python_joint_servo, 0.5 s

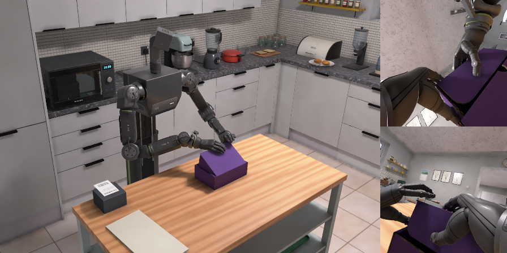R joints 20 21 -52 111 -22 -37 77, 511 51 128, 49 59 -64, 79 2 62, 51, tips 13 8 104, 18 71 105, 4 71 105, -10 72 102, -23 73 92. L joints 5 33 -27 97 3 29 15, 527 117 131, 83 -51 -25, -7 34 -94, 80, tips 13 6 105, 18 -87 105, 3 -87 105, -11 -88 102, -23 -86 87. Torso joints 792. Base. Camera 1665 -1339 1107, -64 64 -42, 70 71 1
right.servo_j([0.356, 0.374, -0.910, 1.944, -0.381, -0.646, 1.352])
right.gripper.move(0.051)
right.move_thumb(0.013, 0.008, 0.104)
right.move_index(0.018, 0.071, 0.105)
right.move_middle(0.004, 0.071, 0.105)
right.move_ring(-0.010, 0.072, 0.102)
right.move_little(-0.023, 0.073, 0.092)
left.servo_j([0.082, 0.575, -0.474, 1.700, 0.053, 0.505, 0.265])
left.gripper.move(0.080)
left.move_thumb(0.013, 0.006, 0.105)
left.move_index(0.018, -0.087, 0.105)
left.move_middle(0.003, -0.087, 0.105)
left.move_ring(-0.011, -0.088, 0.102)
left.move_little(-0.023, -0.086, 0.087)
torso.move(0.792)
base.move(0.000, 0.000, 0.000)

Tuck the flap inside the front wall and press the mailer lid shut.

right.servo_j([0.382, 0.369, -0.957, 1.961, -0.312, -0.794, 1.325])
right.gripper.move(0.050)
right.move_thumb(0.010, 0.008, 0.104)
right.move_ring(-0.010, 0.071, 0.102)
left.servo_j([0.143, 0.655, -0.497, 1.698, 0.118, 0.438, 0.403])
left.gripper.move(0.081)
left.move_thumb(0.016, 0.016, 0.102)
left.move_index(0.018, -0.085, 0.106)
left.move_middle(0.004, -0.087, 0.105)
left.move_ring(-0.011, -0.086, 0.102)
